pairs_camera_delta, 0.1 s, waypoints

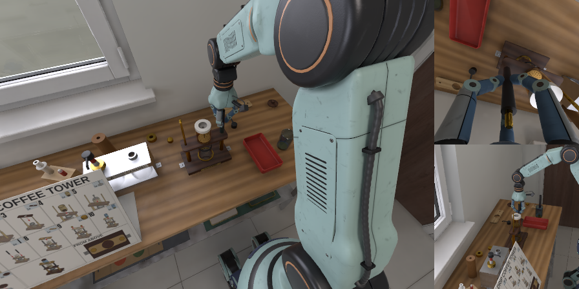R 19 -90 687, 0 60 80, -97 19 -14, 11, tips 0 -13 146, 14 7 146, -11 7 146. Base. Camera 713, 0 -58 -81

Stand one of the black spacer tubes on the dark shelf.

position x=+0 y=+5 z=+6 rotation rx=+0.5 ry=+0.5 rz=+0.3 grip=-11 thumb thumb_x=+0 thumb_y=+10 thumb_z=-5 index index_x=-15 index_y=-8 index_z=-8 middle middle_x=+12 middle_y=-6 middle_z=-7 | base forward=+0 left=+1 turn_left=+0.0
